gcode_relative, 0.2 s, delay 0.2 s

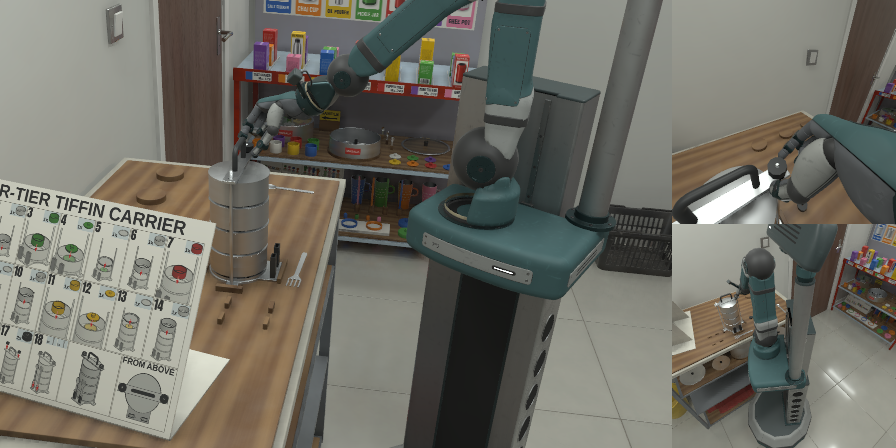R 232 -408 1145, 59 -24 -77, -37 -93 0, 19, tips 7 22 124, 16 68 126, 6 43 68. Base. Camera 1176 459 1620, -74 -51 -45, -59 80 6

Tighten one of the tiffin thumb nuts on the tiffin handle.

G91 G1 X0.0 Y0.0 Z0.0 A0.0 B0.0 C0.0 S0.0
M100 (thumb) -0.2 3.2 0.1
M100 (index) 0.2 -1.8 0.2
